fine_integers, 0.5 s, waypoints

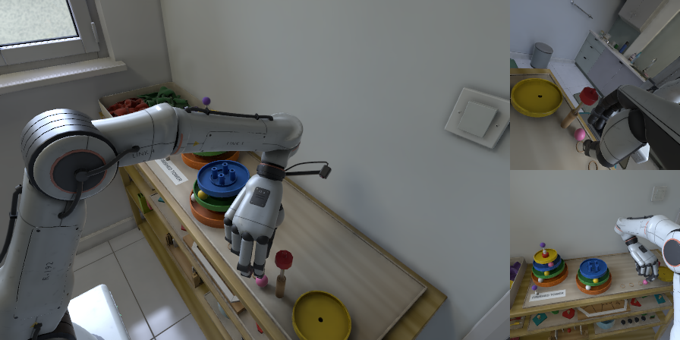R 490 -95 80, -10 -7 -99, -87 -47 12, 34, tips 21 39 176, 34 94 178, 9 95 178, -14 57 94, -31 55 85. Base. Camera 215 -412 663, 50 62 -61, 79 -61 2
48983,-9484,7969,26023,-15493,-803,3415,2125,3902,17613,3383,9417,17803,914,9477,17756,-1415,5681,9356,-3063,5537,8480,0,0,0

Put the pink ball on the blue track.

48825,-11011,6420,25309,-16919,-443,3435,2116,3937,17620,3380,9435,17801,910,9429,17748,-1417,5685,9323,-2992,5545,8415,-11,4,-1
